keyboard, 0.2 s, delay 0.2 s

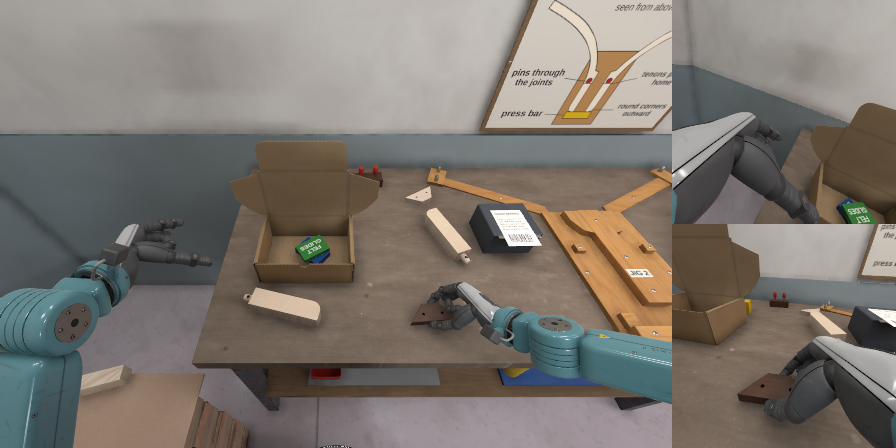R 210 588 276, -61 79 7, 12 0 99, 21, tips 15 21 124, 16 71 125, 6 44 67. L -259 403 322, 61 57 55, 67 0 -74, 72, tips 15 12 123, 16 -106 124, 6 -44 75. Base. Head 0 48. Camera 1384, 0 74 67, 100 0 0

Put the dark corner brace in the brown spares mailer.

R> a7 r31 w3 x15 L> x1
